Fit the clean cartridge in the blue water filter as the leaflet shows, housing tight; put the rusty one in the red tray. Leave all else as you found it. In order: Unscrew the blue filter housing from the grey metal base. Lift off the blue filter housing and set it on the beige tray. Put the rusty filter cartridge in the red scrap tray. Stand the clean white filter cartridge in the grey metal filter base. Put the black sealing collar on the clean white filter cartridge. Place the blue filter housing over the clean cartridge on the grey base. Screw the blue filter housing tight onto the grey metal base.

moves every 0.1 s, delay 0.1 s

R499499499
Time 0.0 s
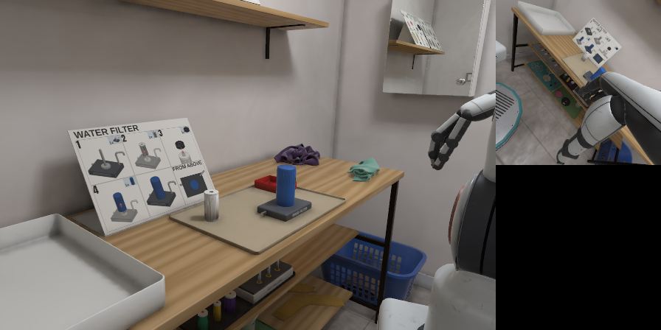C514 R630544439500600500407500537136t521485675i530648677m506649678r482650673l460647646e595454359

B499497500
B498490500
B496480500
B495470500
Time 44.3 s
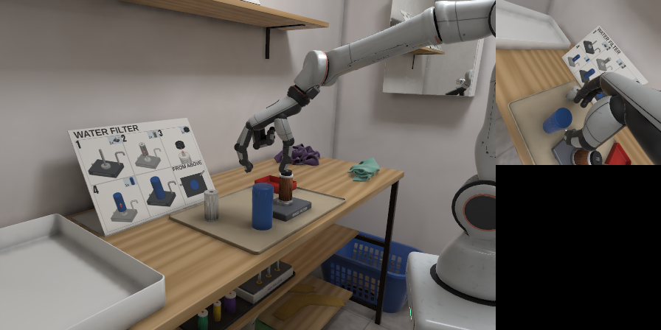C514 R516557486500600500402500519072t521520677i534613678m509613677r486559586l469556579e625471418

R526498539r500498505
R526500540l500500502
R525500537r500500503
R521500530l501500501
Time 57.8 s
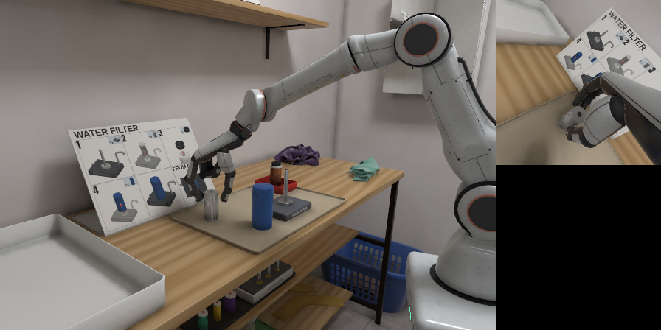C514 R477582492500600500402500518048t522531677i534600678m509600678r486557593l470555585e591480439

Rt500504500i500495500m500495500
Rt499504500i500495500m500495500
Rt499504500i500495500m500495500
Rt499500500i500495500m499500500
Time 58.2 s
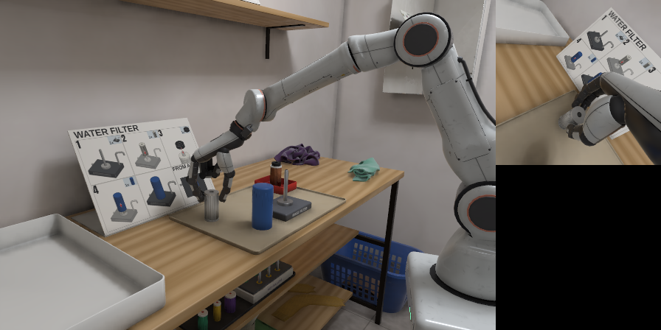C514 R477582492500600500402500518038t522535677i534594678m509594678r486557593l470555585e591480439

Rt501505499i499498499m500498499l501500499
Rt501511498i499497499m500495498r500500496l501500496
Rt502514497i499496498m500494498
Rt501510498m500495499r500500496l501501496
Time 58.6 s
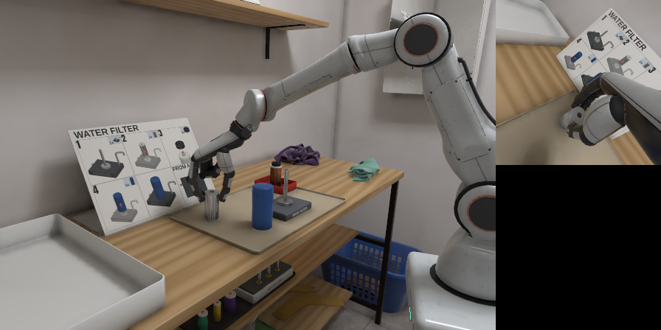C514 R477582492500600500402500518035t521536677i534593678m509593678r486557592l470555583e591480439

Rt501510498i499494499m500494498r500500496l501501496
Rt501510498r500500496
Rt501511498r500501496l500501497
R501497499r500501496l500501497
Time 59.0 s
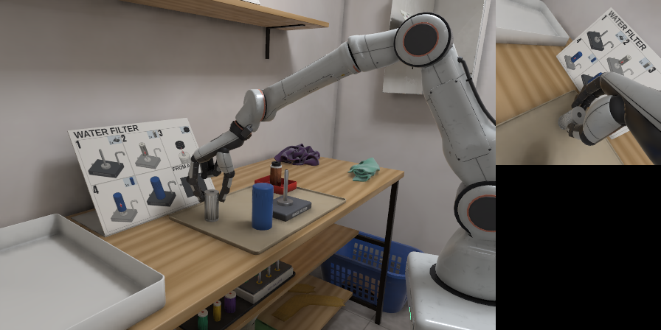C514 R477582492500600500402500518034t522537676i534592678m509593678r486557587l470556578e591480439

R501485499
R500471500r499501497l500501497
R500457500t501512497m499493498r499501497
R501451500t501513497i499493498r499502498l500501498
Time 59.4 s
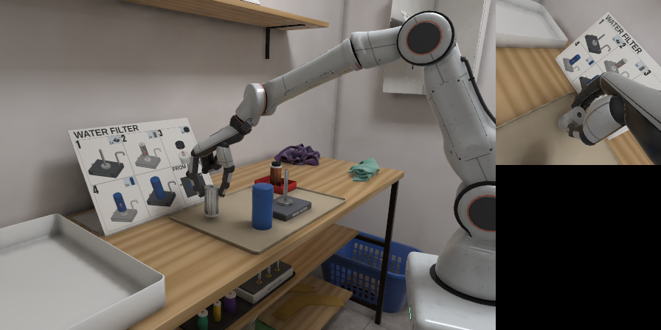C514 R477576492500600500402500518034t521537677i533592678m509593678r486558582l470558575e593479438

R505449501t501515497r500502498
R510451504i499492498r500502499l500501499
R521457508m500492497r500502499
R531465511
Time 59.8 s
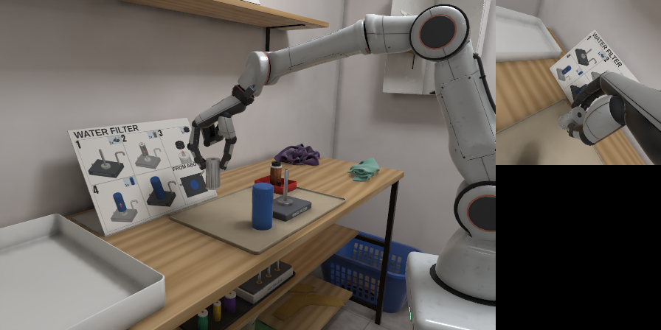C514 R479555492499600500402499518034t521537677i533592678m508593678r486560580l469559573e598477435

R541478513
R546489516500500499500
R549495517
R548498516
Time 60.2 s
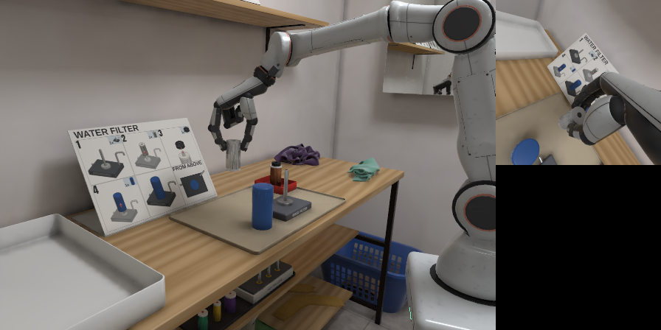C514 R495545498499600501402499518034t521537677i534592678m509593678r486561579l469560572e608473431

R549500516
R548500516
R549500516
R546500516
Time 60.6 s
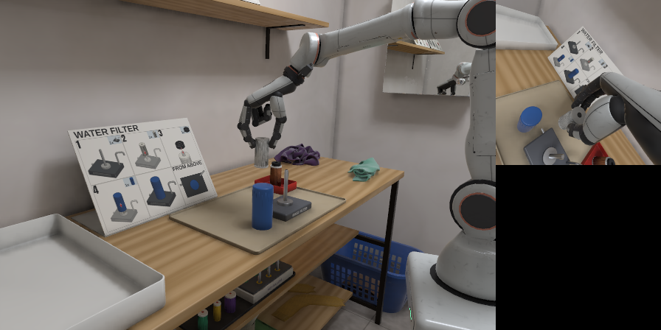C514 R515544505499600501402499518034t521537677i534592678m509593678r486561579l469560572e617471426

R536502513
R526504509
R513504504
hold
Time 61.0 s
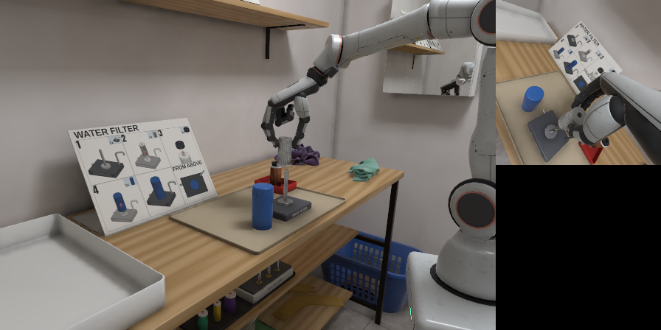C514 R531545510499600501402499518034t521537677i534592678m509593678r486561579l469560572e621471423

hold
hold
hold
R501499499
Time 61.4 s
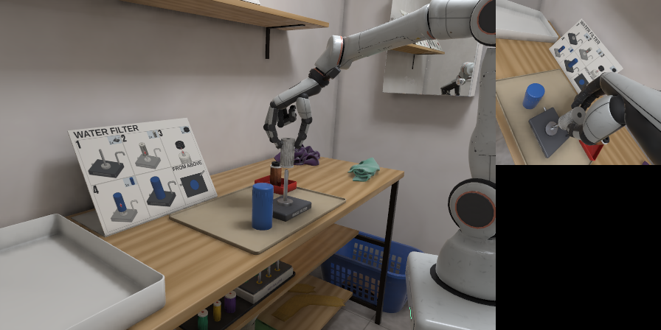C514 R532546510500600500402500518034t521537677i534592678m509593678r486561579l469560572e621471423

R500502499499500499500
R499508499498500498500
R499514500
R500517500
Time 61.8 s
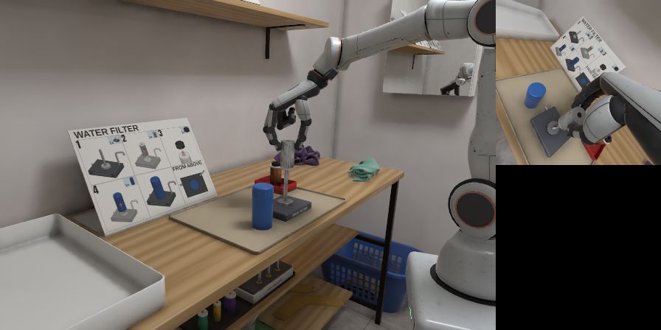C514 R532548510502600499402502518034t521537677i534592678m509593678r486561579l469560572e621471424

R501523499
R501532499500500500500
R501537499
R501538499
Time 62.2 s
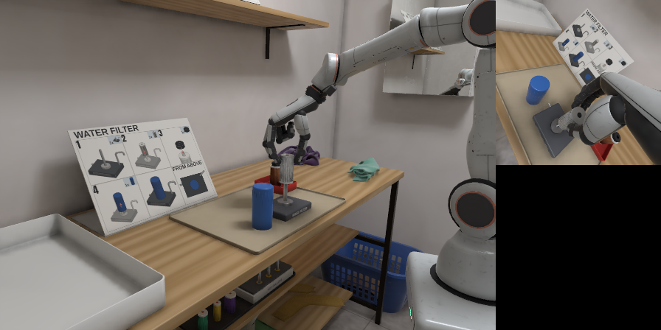C514 R532560510502600498402503518034t521537677i534592678m509592678r486561579l469560572e619471426

R501533499
R501524499
R501513500
R501505500
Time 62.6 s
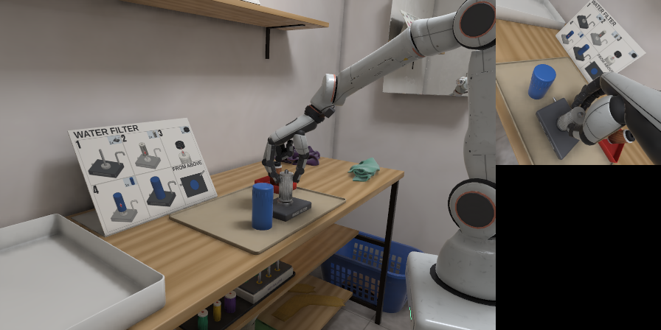C514 R532573510502600498402503518034t521537677i534592678m509592678r486561579l469560572e617472430

hold
hold
R500501499500499500500t501512498i499495499m500495499
Rt500504499i500498499m500498499
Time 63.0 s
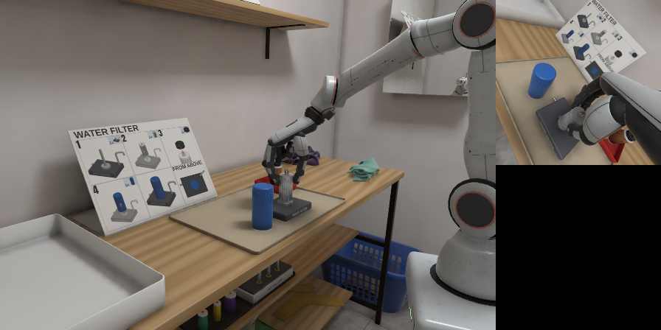C514 R532574510502600499402502518034t521537677i534592678m509592678r486561579l469560572e617472430

Rt500499500i500501500m500501500
R501498499t500499500i500502500
R501486499t500499500i500502500m500502500
R501472501501501501500t500498500i500502500m500502500
R500460505t500495500i500507500m500506500r500499502l500499502
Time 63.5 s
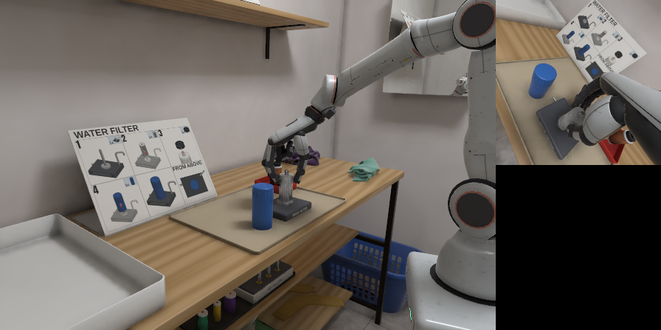C514 R532572510502600498402502517038t521535677i534594678m509594678r486561579l469560572e617472429

R500459510501500501500t500492500i500511500m500510500l500500504
R499472527t500495500r500497508l500498505
R498490542r500498506l501497508
R497500551499500500500
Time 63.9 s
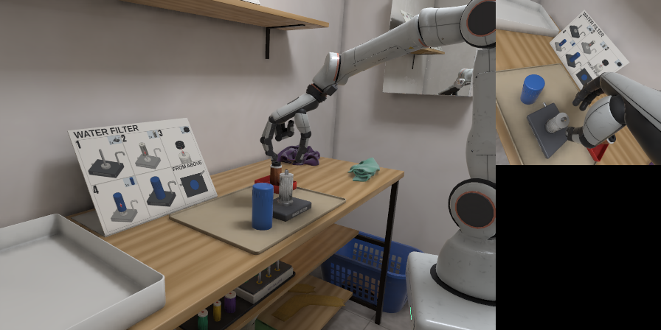C514 R532556516500600501402500518055t521528677i534604678m509604678r486559583l468559576e618472429

R497501551r500500503l501500502
R498500550r500500503l501500502
R498500549r500500503
R498500550r500500503l500500502
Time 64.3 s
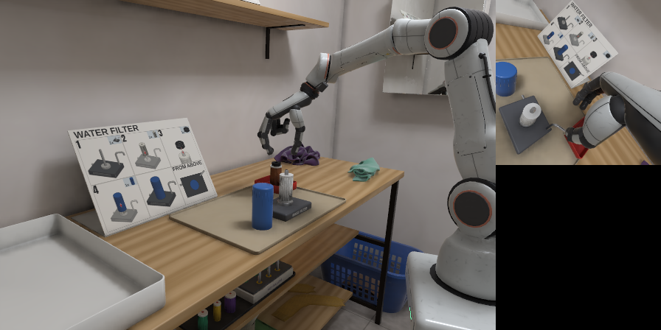C514 R531556538501600499402501518056t521528677i534605678m509605678r486558589l469556582e610477447

R498501550r500500503l500499502
R498504548
R498509543r500499502
R499517527
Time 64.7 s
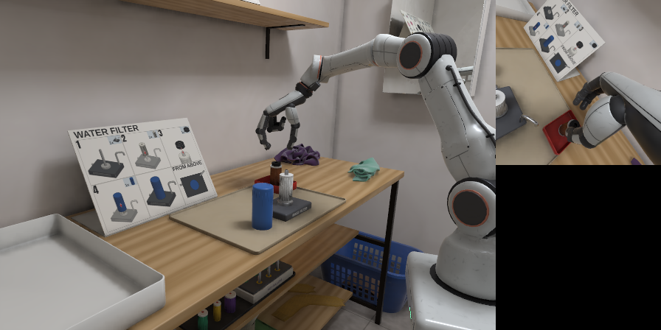C514 R530557560501600499402501518056t521528677i534605678m509605678r486558593l469555585e604488465

R500521509
R500513500
hold
hold
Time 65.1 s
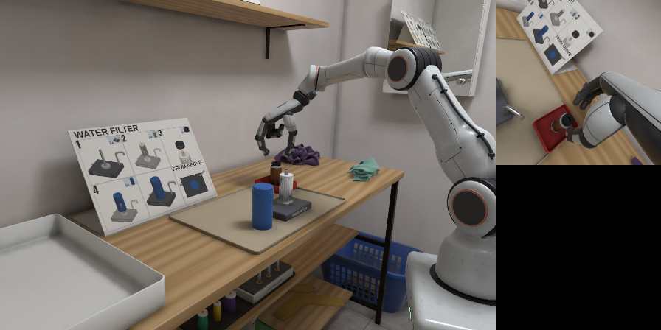C514 R530564567500600499402501518056t521528677i534605678m509605678r486557594l469555585e603493472

R501499498
R501501498t500503500i500497500m500497500
R501509499t500504500i500498500m500499500r500500499l501500499
R500517499t501509498i500496499m500497499r500501497l501501497
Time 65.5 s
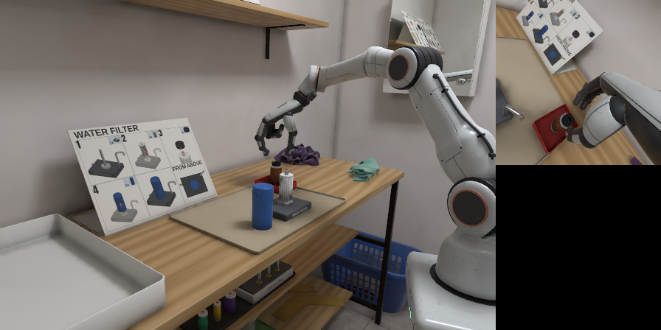C514 R530565567500600500402500518055t521528677i534604678m509604678r486557594l469555585e603493472

R500521498t500502500i500499500m500499500r499500500l501500500
R501518498t500498500l500500501
R501510498r500500502
hold
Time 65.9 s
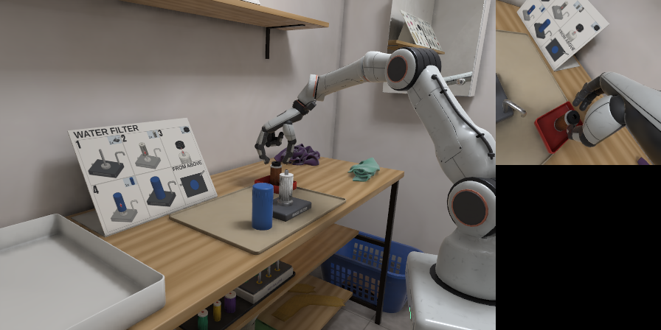C514 R530573567500600500402500518048t522533676i534602678m509602678r486557593l470555584e602493472

hold
hold
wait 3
R500498498
hold
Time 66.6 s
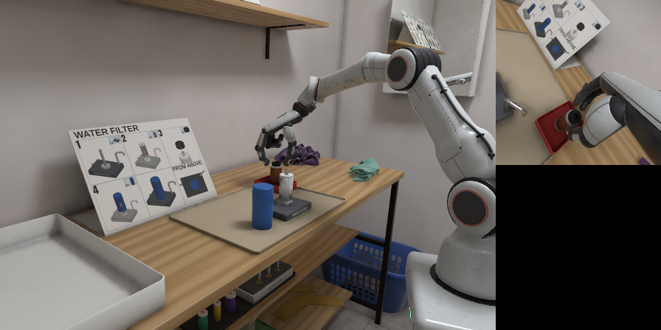C514 R529574567500600500402500518050t521531676i534602678m509602678r486557594l470555585e602493472

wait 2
Rt500505500i500495500m500495500
hold
Ri500495500m500495500
Rt500504500i500495500m500495500
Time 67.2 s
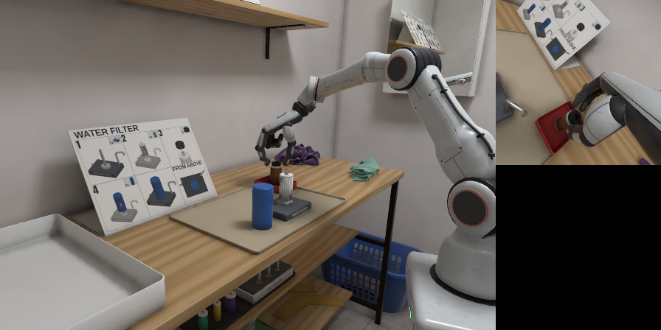C514 R529574567500600500402500518042t521534676i534598678m509598678r486557594l470555585e602493472

Ri500495500m500495500
Rt500504500i500495500m500495500
Rt500504500i500495500m500495500
Rt500504500i500495500m500495500
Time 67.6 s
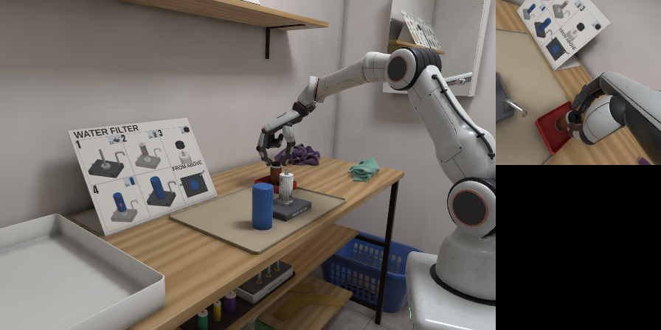C514 R529574567500600500402500518032t522538676i534592678m509592678r486557594l470555585e602493472

Rt500504500i500495500m500495500
Rt499500500i500499500m500499500
Rt500504499i499499499m500499499r500500499
Rt500508498i499497499m500497498r500500496l501501497
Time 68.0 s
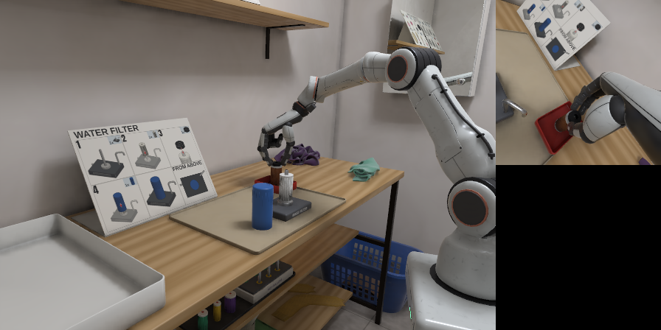C514 R529573567500600500402500518027t521540677i534588678m509589678r486557594l470555585e602493472

Rt501511498i499496499m500496498l501501496
Rr500500496
Ri499494498m500494498r500500496l501501496
Rr500500496
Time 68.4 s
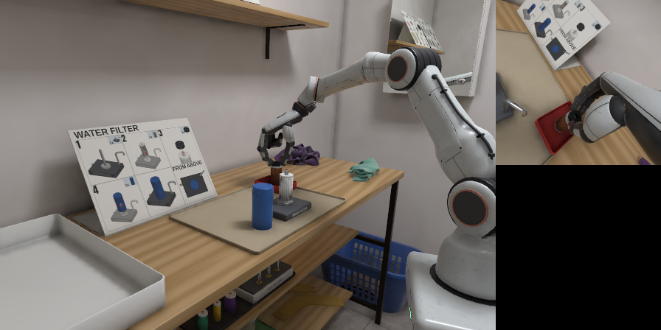C514 R529574567500600500402500518025t522542677i533588678m509589678r486557589l470556581e602493472

Rr500501496l500501497
Rt500510497r500501496l500501497
R501491499
R501477499i500495499r499501496l500501497
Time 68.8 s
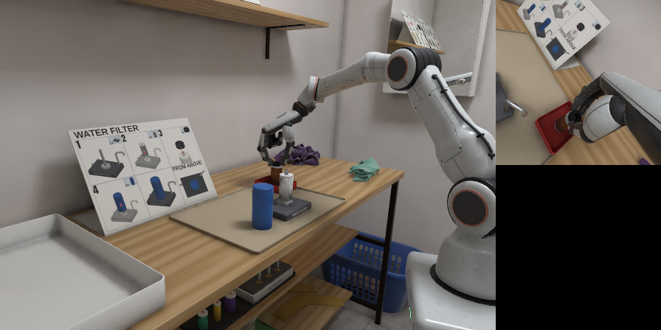C514 R529573567500600500402500518025t522542677i533588678m509588678r486558584l470558576e602493472

R501466491
R502463478m500495499r499501497l500501497
R503470464
R504484453i499496499m500495498r500502499
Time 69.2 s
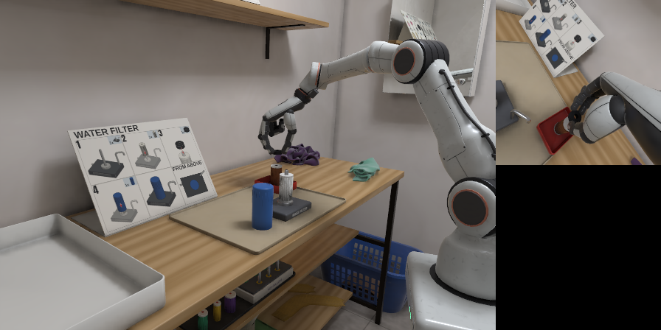C514 R530560561500600500402500518024t522542676i534587678m509589678r486559580l469559573e604489467

R504496448
R504499447
R504499447
R504499447
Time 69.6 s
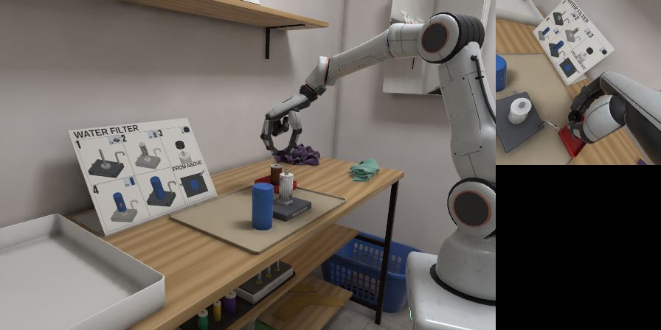C514 R531558539500600501402500518024t522542676i534587678m509588678r486560580l469559572e610478449

R504499447
R504499449
R503502456
R503506469
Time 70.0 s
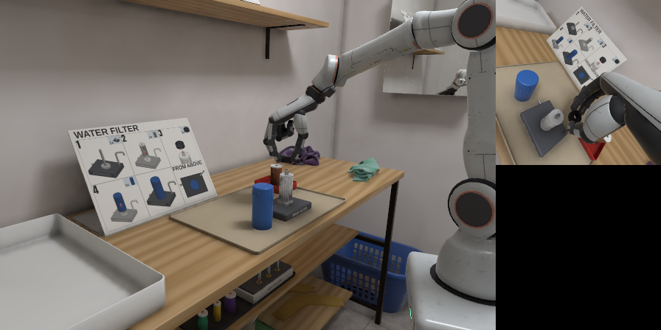C514 R532558517500600501402500519024t522542676i534587678m509588678r486560580l469559572e617472431

R502507482
R501504494
R500501499
hold
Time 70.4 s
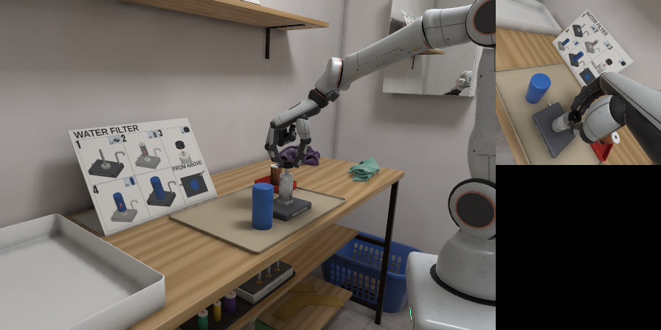C514 R533561510500600500402500518024t522542676i534587678m509588678r486560580l469559572e620471425

hold
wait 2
R500500500
Rt501509498r499501499
hold
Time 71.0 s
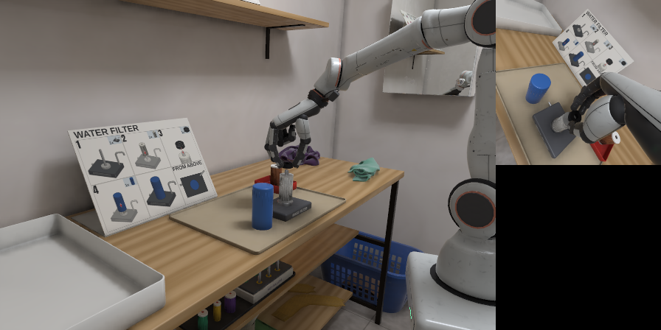C514 R533561510500600500402500518024t522542676i534587678m509588678r486560580l469559572e620471425

hold
R500504499
R500510499
R500513499
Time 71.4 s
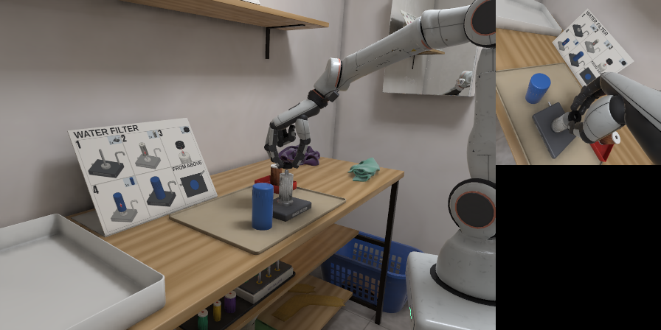C514 R533561510500600500402500518024t522542676i534587678m509588678r485561579l469559572e620471426

R500511499
R501506499
hold
hold
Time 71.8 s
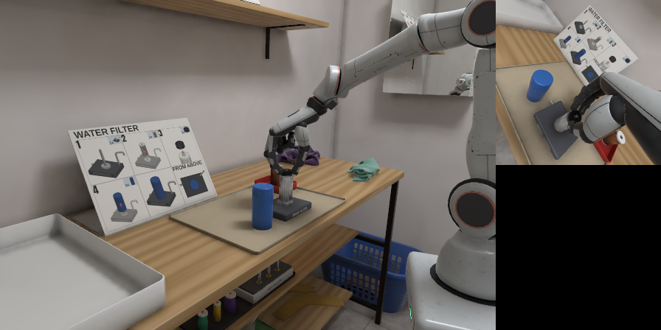C514 R532566510500600500402500518024t522542676i534587678m509588678r485561579l469559572e619471427

R501500499501499500500t501507499i499496499m500496499
Rt500502500i500499500m500499500
R500499500500500500500t500499500i500501500m500501500l500500501
R500497500t500499500i500501500m500501500l500500501
